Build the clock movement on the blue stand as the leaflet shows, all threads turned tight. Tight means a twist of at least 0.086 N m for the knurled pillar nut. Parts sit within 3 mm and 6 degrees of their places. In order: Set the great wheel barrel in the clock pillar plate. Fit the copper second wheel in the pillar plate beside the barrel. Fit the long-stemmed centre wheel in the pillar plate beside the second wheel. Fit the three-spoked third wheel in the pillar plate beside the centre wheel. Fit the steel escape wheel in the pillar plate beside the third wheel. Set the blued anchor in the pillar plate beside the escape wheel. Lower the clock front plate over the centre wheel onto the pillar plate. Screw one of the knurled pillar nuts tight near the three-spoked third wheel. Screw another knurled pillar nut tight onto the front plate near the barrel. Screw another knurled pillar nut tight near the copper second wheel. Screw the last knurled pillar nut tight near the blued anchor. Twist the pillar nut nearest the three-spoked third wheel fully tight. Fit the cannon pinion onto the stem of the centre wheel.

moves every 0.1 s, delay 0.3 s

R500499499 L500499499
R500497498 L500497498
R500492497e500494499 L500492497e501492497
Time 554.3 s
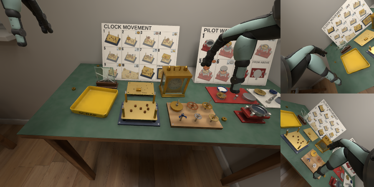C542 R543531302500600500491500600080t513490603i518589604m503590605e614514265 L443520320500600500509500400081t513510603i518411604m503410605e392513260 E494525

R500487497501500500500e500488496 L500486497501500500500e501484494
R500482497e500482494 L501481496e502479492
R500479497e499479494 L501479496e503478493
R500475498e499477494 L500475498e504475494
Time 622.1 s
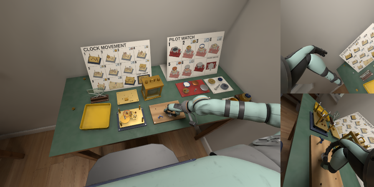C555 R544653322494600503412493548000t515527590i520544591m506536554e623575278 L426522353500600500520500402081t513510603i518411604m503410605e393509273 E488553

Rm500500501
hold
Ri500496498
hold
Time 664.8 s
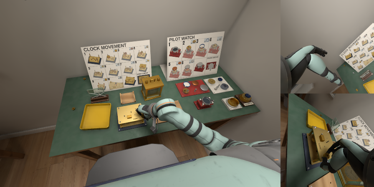C555 R505640313499600502422498562006t515525590i515551591m506537553e586619266 L426522353500600500520500402081t513510603i518411604m503410605e393509273 E488553

R501502499500509500500
R500500499500519500500
R500499499500533500500
R500499498500545500500e452517461
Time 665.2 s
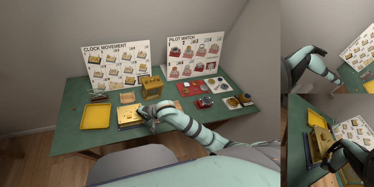C555 R505642313499600503422498563006t515526590i515551592m506537553e586619265 L426522353500600500520500402081t513510603i518411604m503410605e393509274 E488553

R500499498500551499500e454511476
R501499498500551499500e454506485
R501498499501546499500e451502482
R500498499501538499500e456500486
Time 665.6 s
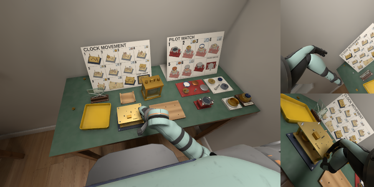C555 R505642312500600502459498591006t515525590i515550591m506537553e572625252 L426522353500600500520500402081t513510603i518411604m503410605e392509274 E488553

R500498498501523500500
hold
hold
hold
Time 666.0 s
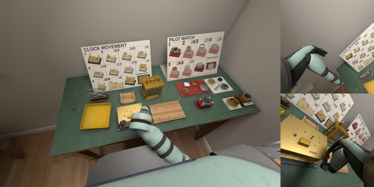C555 R505642312502600501525498597006t514525590i515550591m506537553e554626246 L426522353500600500520500402081t513510603i518411604m503410605e393509274 E488553

Rt501504499i501495498
Rt500501499i500498499
Rt500499500i500501500
Rt500498500i500501500
Rt500497500i500502499
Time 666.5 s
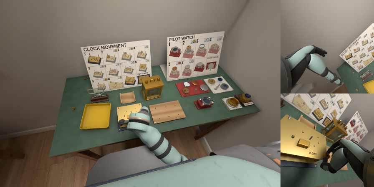C555 R505642312502600502532498595006t514525590i515551592m506537553e551626244 L426522353500600500520500402081t513510603i518411604m503410605e393509273 E488553

Rt500497500i500502500
Ri500503500
hold
Ri499503500m500499505
R502498493499499501500e506500502
R503497488498498502500m500500505e511501502
R505497489m500500505e511501499
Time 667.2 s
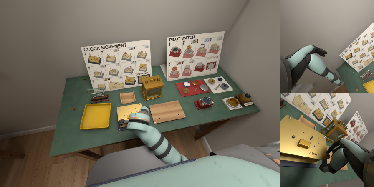C555 R505642312502600502532498595012t514522590i515556592m506537553e551626245 L426522353500600500520500402081t513510603i518411604m503410605e393509274 E488553

R507498493499498501500i500497499
R509499507500497500500
R509499521500497500500i501496498
R503499517500498500500i500499499m500500501
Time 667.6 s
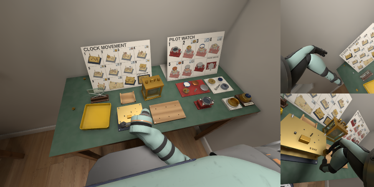C555 R506641308500600500530500595014t514522590i514560593m506536559e555626244 L426522353500600500520500402081t513510603i518411604m503410605e393509273 E488553

R496499506500498500500
R492499500500498500500i500501501
R489499500500498500500t504501501
R488499503501498500500t506501501
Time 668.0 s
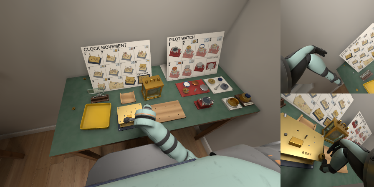C555 R509642314500600500526500596013t513521590i514556591m506536561e557626249 L426522353500600500520500402081t513510603i518411604m503410605e393509274 E488553

R487499504501498501500
R490500497500498501500
R495501489499498500500t511504498e505500495
R502501486499498499500t508504498
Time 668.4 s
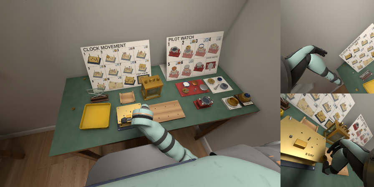C554 R505641315500600500522500597014t506520591i514557592m506536562e554626252 L426522353500600500520500402081t513510603i518411604m503410605e392509275 E488553

R508499487500498500500t501501499
R511498489500498500500t498500500
R511498492500498500500
R509499507500497500500t498499500i500495498
